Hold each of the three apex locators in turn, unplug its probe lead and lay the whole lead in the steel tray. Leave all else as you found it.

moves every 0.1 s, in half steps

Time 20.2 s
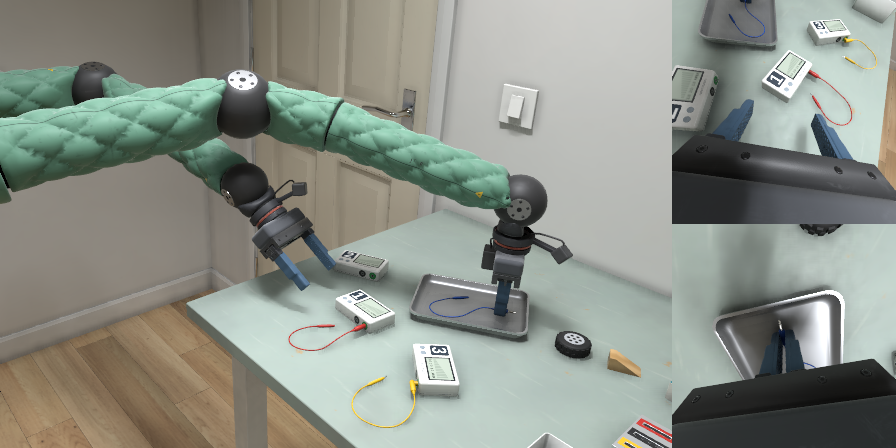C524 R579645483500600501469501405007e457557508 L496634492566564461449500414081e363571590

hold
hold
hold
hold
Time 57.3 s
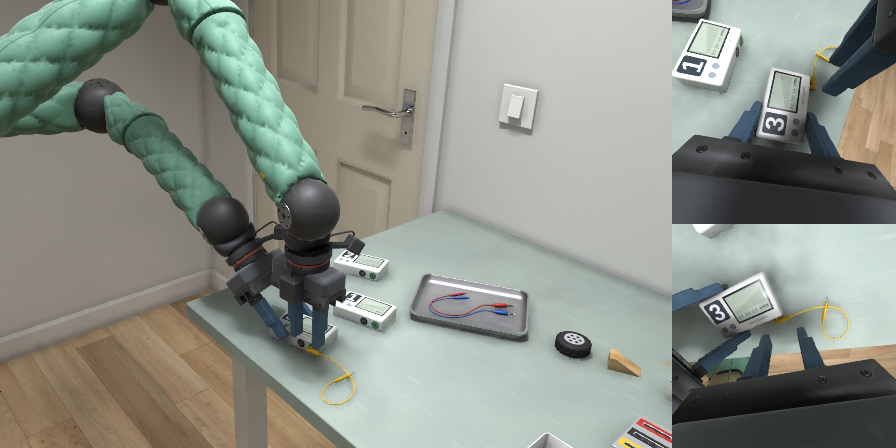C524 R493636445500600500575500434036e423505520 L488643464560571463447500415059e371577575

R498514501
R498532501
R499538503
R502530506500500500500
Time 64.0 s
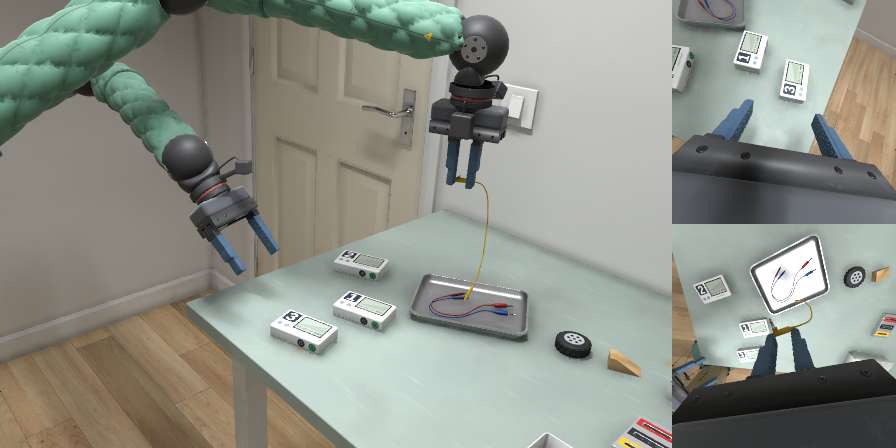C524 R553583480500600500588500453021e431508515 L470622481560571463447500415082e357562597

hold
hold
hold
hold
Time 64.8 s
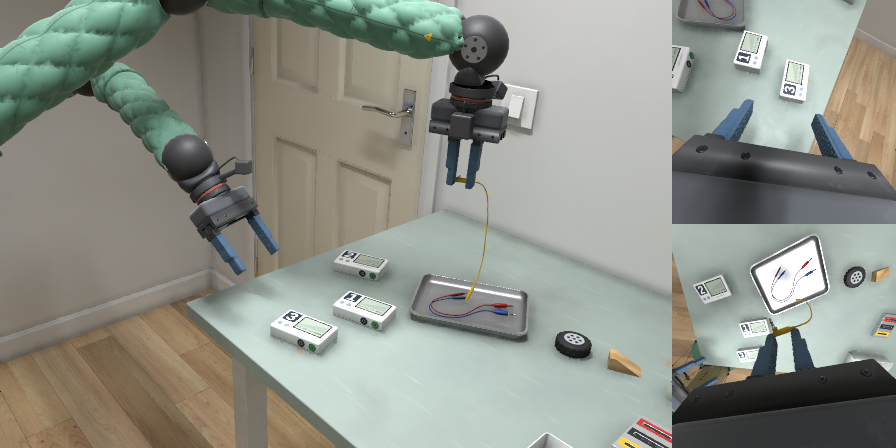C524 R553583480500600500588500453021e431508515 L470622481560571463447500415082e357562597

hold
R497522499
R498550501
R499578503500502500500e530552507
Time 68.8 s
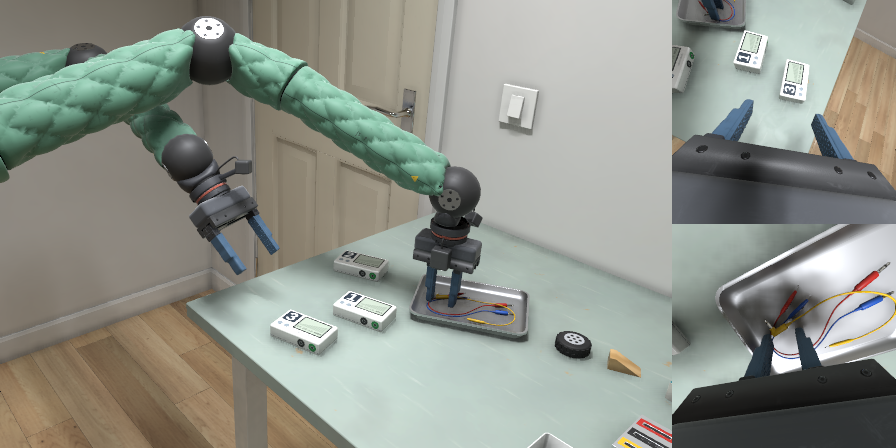C524 R553645491500600500588500453032e440538524 L470622482560571463447500415082e357562597

hold
hold
R494468500
R487442498
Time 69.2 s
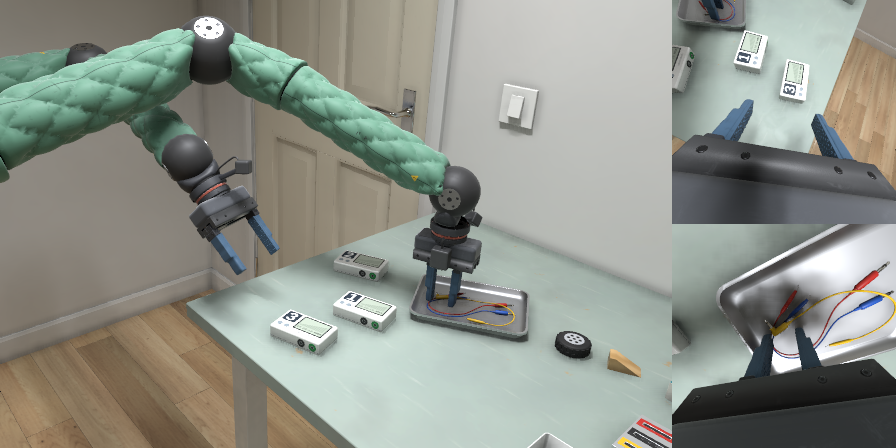C524 R553643491500600500588500453032e440537525 L470622482560571463447500415082e357562597

R463428485e480466504
R435438469500502500513e471454507
R413458459e465456514
R403482454500504500526e464468518
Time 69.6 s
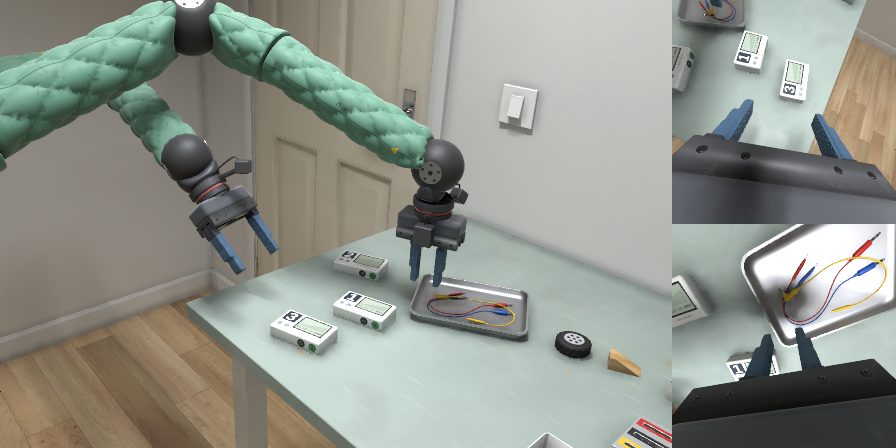C524 R542632486501600500588499452035e432524527 L470621482560571463447500415082e357562597

R395496450e466472518
R395498450498504501514e467474515
R396498452e470476512
R394496453501502502513e471476509
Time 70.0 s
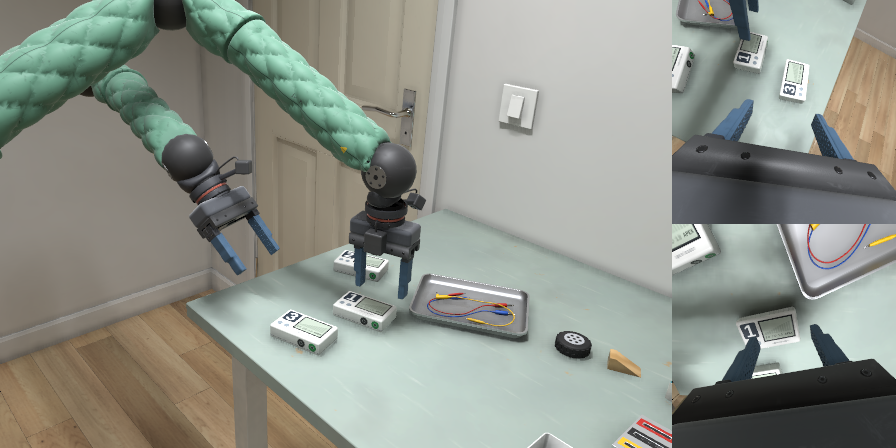C524 R521632476501600500586499450071e422514530 L470622481560571463447500415082e357562597

R394496453501502502500e475476506
R395498450501504502513e478478503
R403500454e480482502
R413504459498502501513e486488502
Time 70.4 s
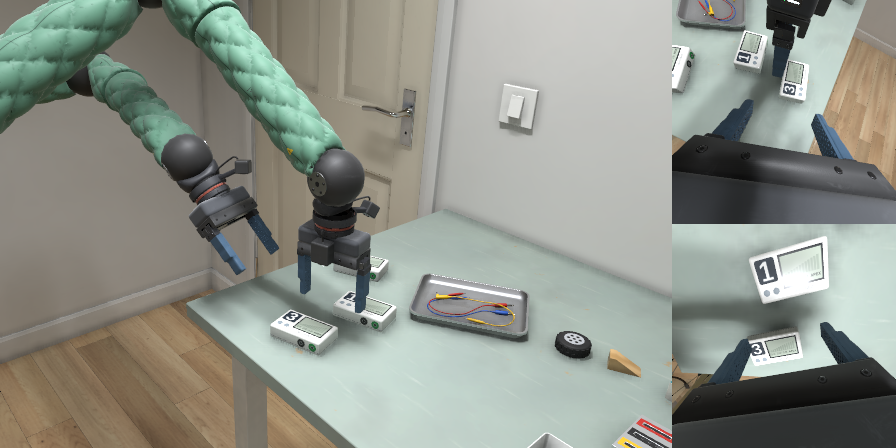C524 R502632468501600501586500448097e415506530 L470621481560571463447500415082e357562597

R433512469498502501500
R460520481
R482516491
R495506497
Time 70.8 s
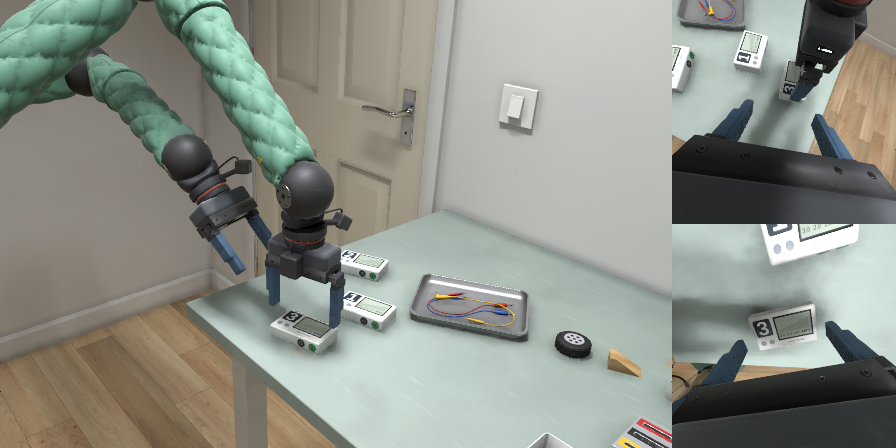C524 R490635462500600500585500447110e414504529 L470622482560571463447500415082e357562597

hold
hold
hold
hold
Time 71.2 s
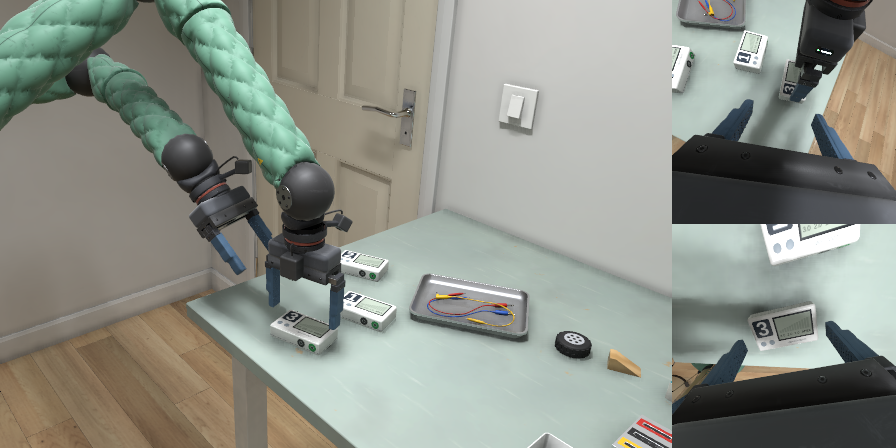C524 R490636462500600500585500447110e414504529 L470622482560571463447500415082e357562597

hold
hold
R497516499
R497534499
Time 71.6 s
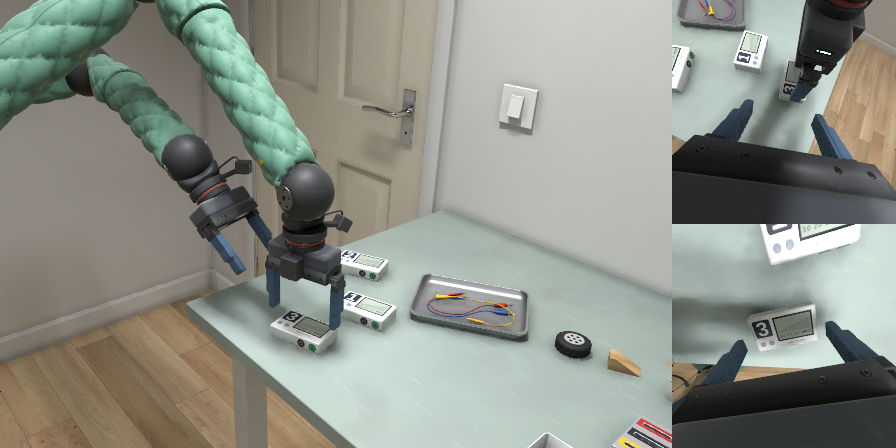C524 R490637462500600500585500447110e414505529 L470621481560571463447500415082e357562597

R497538499
R498532501
R498518501
hold
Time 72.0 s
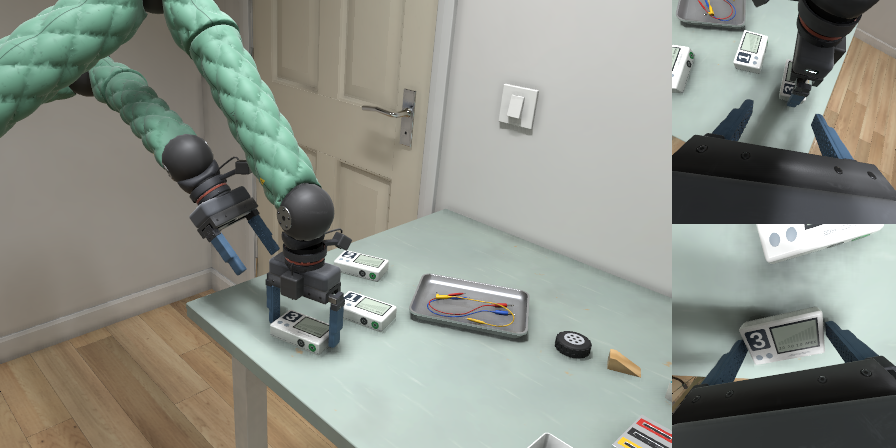C524 R490644462500600500585500447110e418509529 L470622482560571463447500415082e357562597

R497498499
R497496499502500499480
Re511510496
hold
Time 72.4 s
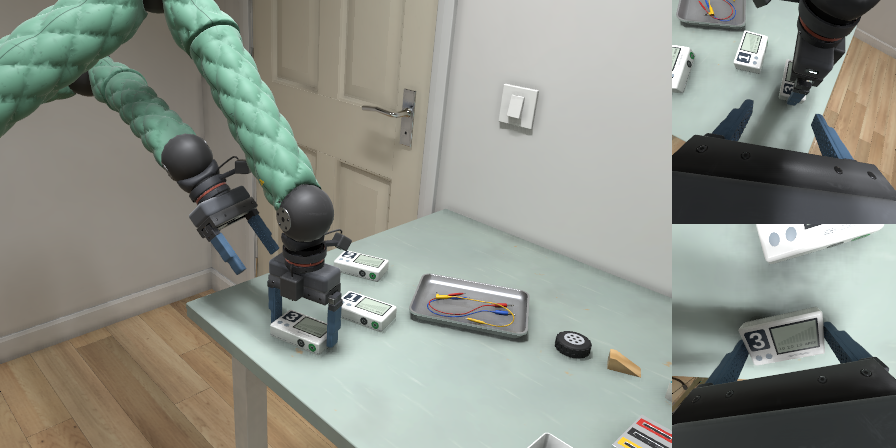C524 R490644462500600501585500447100e419508528 L470622482560571463447500415082e357562597

hold
hold
hold
R516496491500512500500
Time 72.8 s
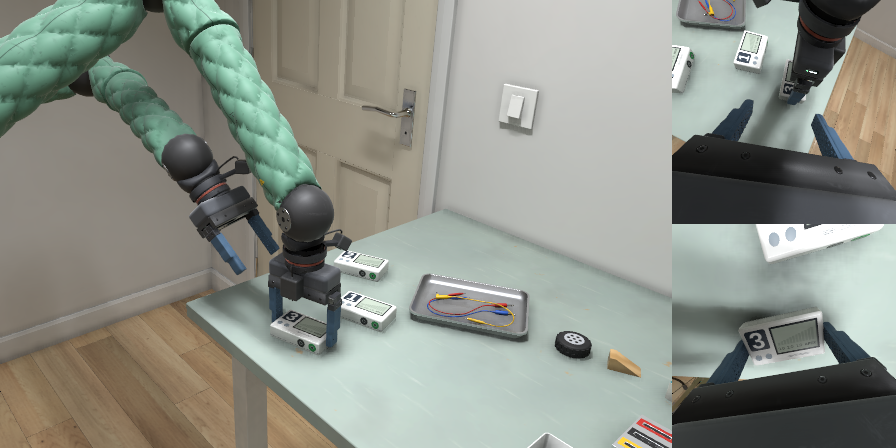C524 R490644462500600500585500447100e418508528 L470622482560571463447500415082e357562597

R538494481500524500500
R557496475500534500500e546548493
R566494470500538500500e549550490
R566494470500540500500e551554488
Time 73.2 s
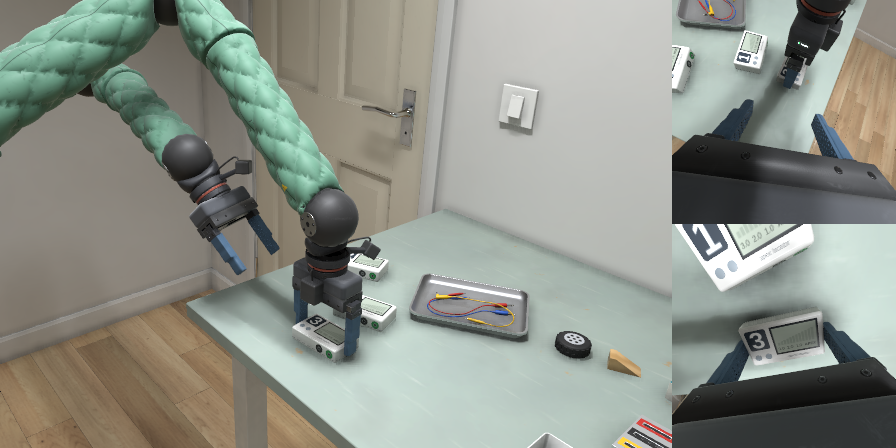C524 R499644458500600500574500433100e425514527 L470622482560571463447500415082e357562597

R567496467500540500500e552556485
R568496469499540498500e551556483
R566496470499540498500e551556481
R568496469500540500500e552558479
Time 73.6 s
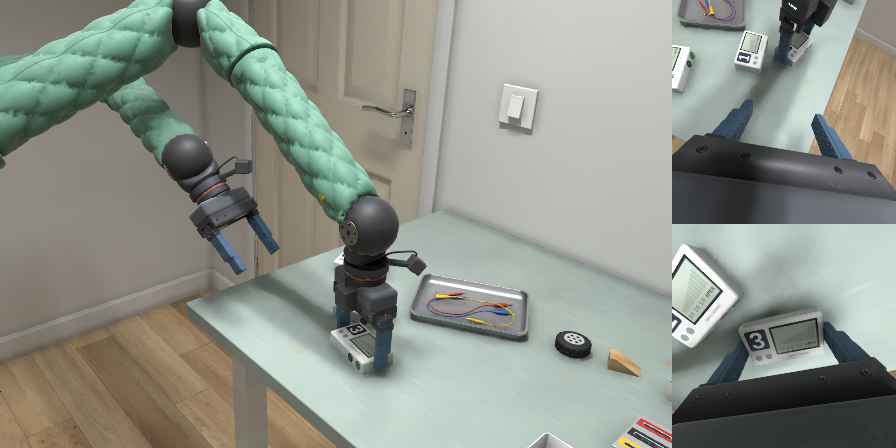C524 R516644451500600500548500412100e434523523 L470622482560571463447500415082e357562597

R566494470500538500500e551558475
R566496470500540500500e550558473
R566496470499540498500e549558469
R564496471499538498500e548556467
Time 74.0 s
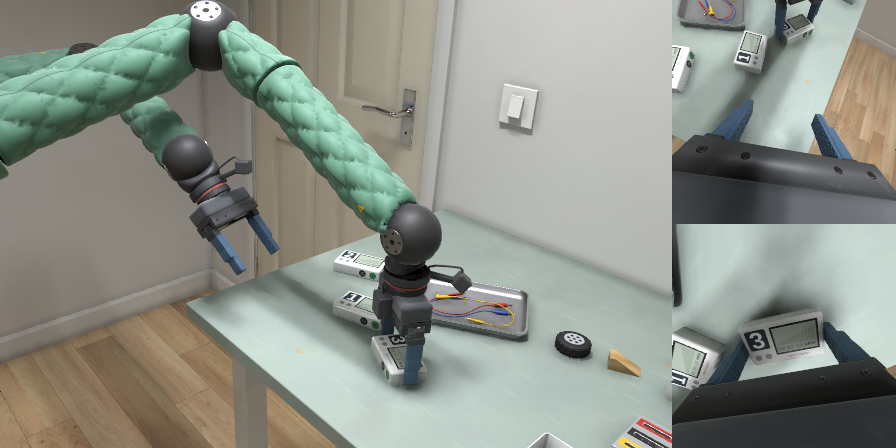C524 R530644445499600500521500402100e443531517 L470622482560571463447500415082e357562597

R560496472499536498500
R548496478500528500500
R534498482500520500500
R516498491500512500500
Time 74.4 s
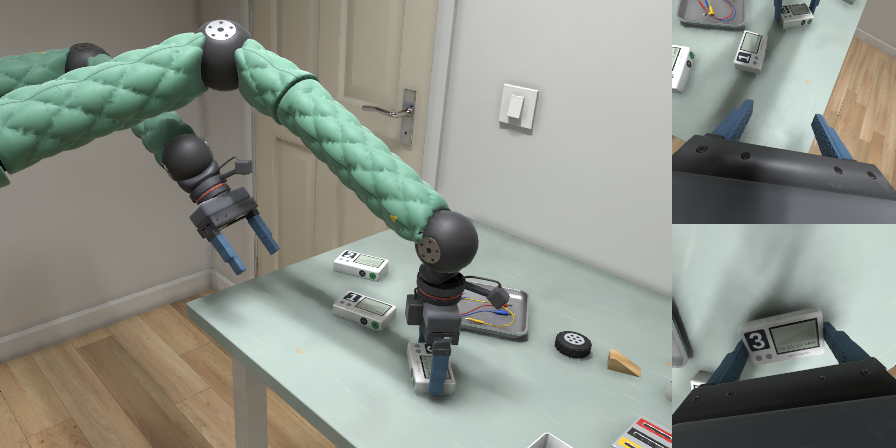C524 R541644440499600500500500400100e449538512 L470622481560571463447500415082e357562598

hold
hold
hold
R497498499500498500511
hold
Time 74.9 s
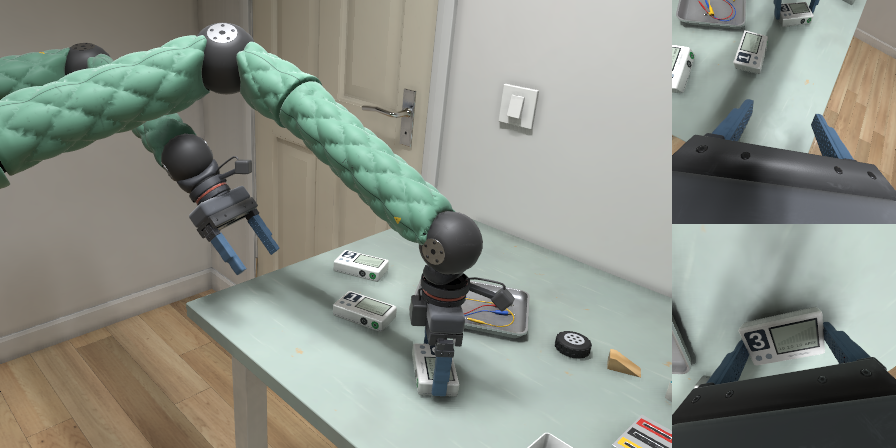C524 R542644439500600500498500400100e450539512 L470622482560571463447500415082e357562598

R496498499500500500500
hold
R496482501
R498458501e503498495
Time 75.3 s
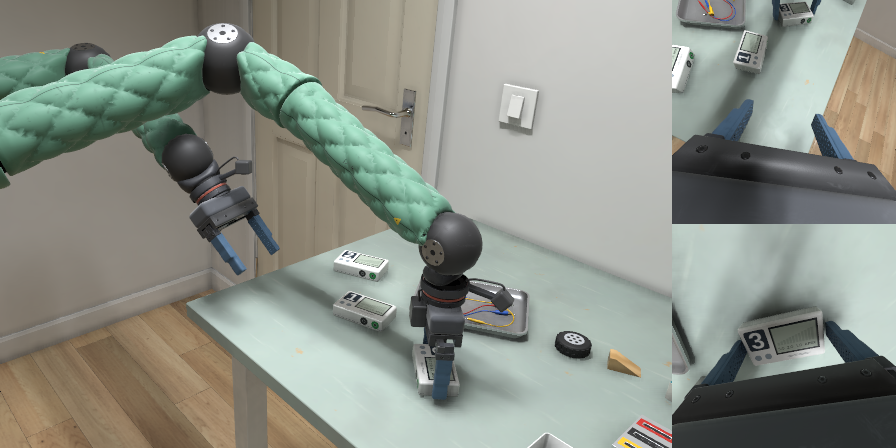C524 R542644439500600500498500400110e450539512 L470622482560571463447500415082e357562598

R498430501e496482495
R497410499e492474496
R496402499e491472497
R496404499e492474496
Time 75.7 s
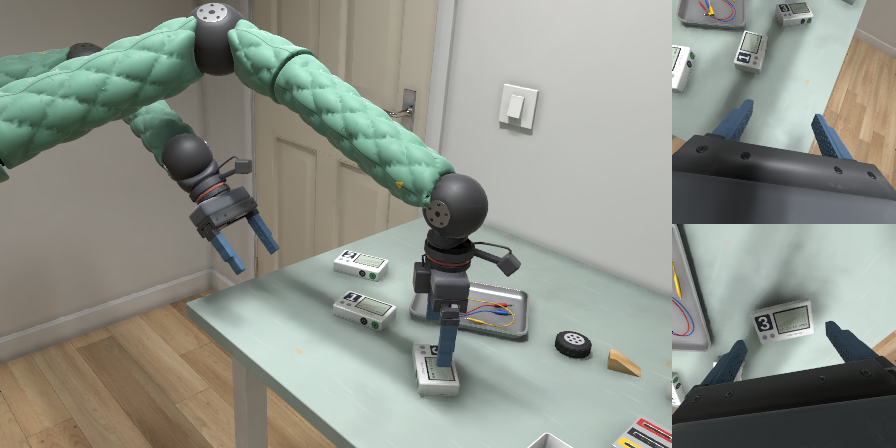C524 R542628439500600500498500400110e446530512 L470621482560571463447500415082e357562598

R498418501e494482496
R498440501e501494496
R498462501e504502494
R497478499e509510495
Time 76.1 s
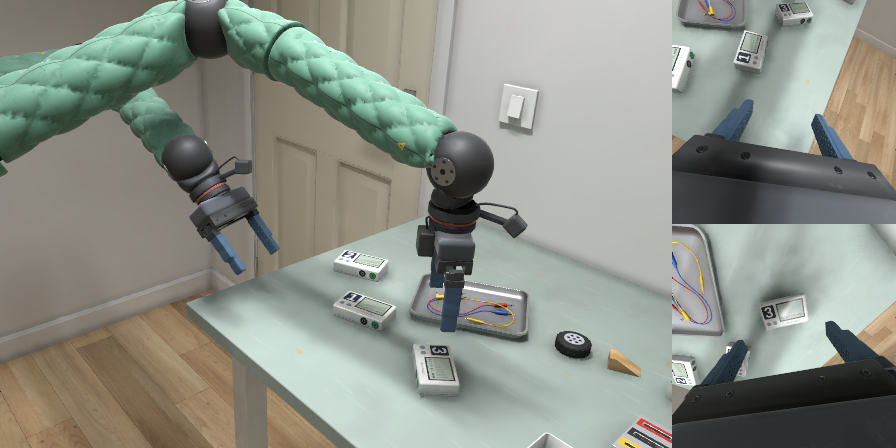C524 R542615439500600500498500400110e443524512 L470622482560571463447500415082e357562597

R497492499
hold
hold
hold
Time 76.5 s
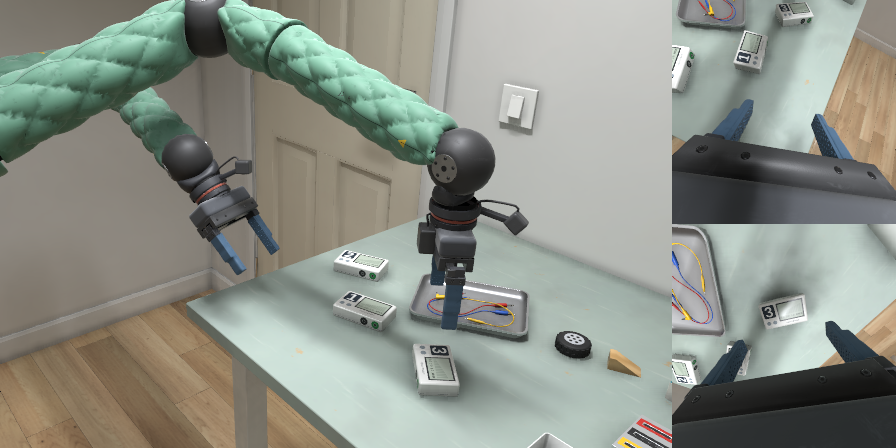C524 R542615439500600500498500400110e443524512 L470622482560571463447500415082e357562598

hold
hold
hold
hold
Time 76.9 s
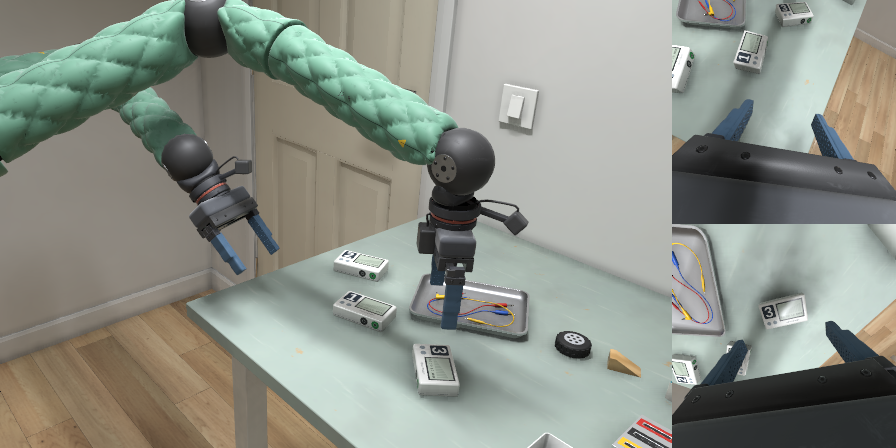C524 R542615439500600500498500400110e443524512 L470622482560571463447500415082e357562598

hold
hold
hold
hold
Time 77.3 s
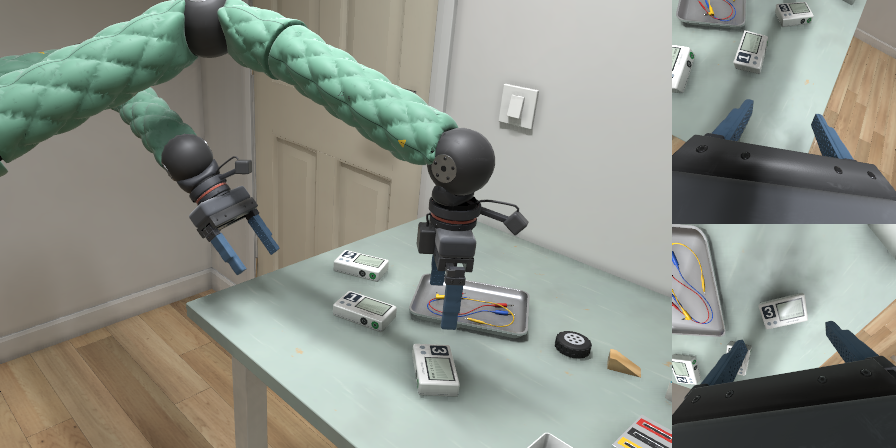C524 R542615439500600500498500400110e443524512 L470622482560571463447500415082e357562598

done
